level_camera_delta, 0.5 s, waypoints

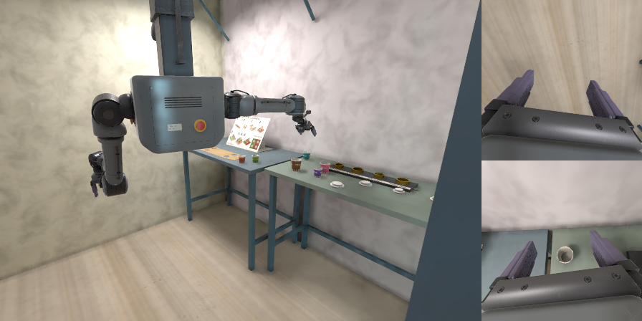R 470 300 1700, 51 65 56, 74 0 -67, 94. L -766 559 1280, 2 100 9, 96 -4 27, 94. Base. Camera 1299, 0 28 96, 100 1 0

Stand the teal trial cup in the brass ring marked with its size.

R500563500 L500563500 B500500500
